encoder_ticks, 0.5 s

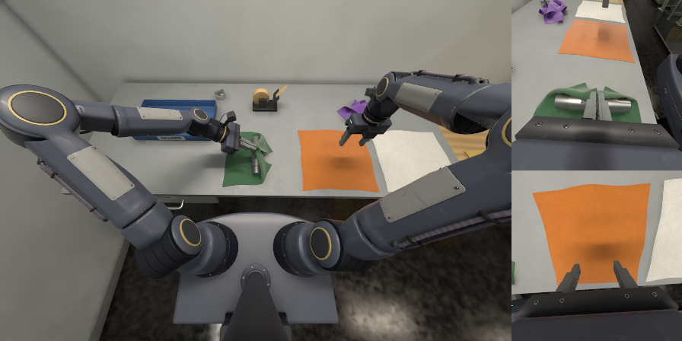R joints 2 12 -14 102 -19 61 -7, 406 -351 983, 0 0 -100, -1 -100 0, 62. L joints 27 40 39 114 16 32 81, 416 12 937, -1 -79 -61, -100 0 0, 3. Torso joints 495. Base. Head 0 63. Camera 36 0 1488, 45 0 -89, 0 -100 0
2068,2187,1889,3214,1833,2747,1973,62,2355,2500,2492,3340,2230,2415,2969,3,495,0,0,2048,2047,2765

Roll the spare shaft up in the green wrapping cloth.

2067,2187,1889,3214,1833,2747,1974,62,2571,2698,2598,3325,2251,2442,2767,6,495,0,0,2048,2047,2765
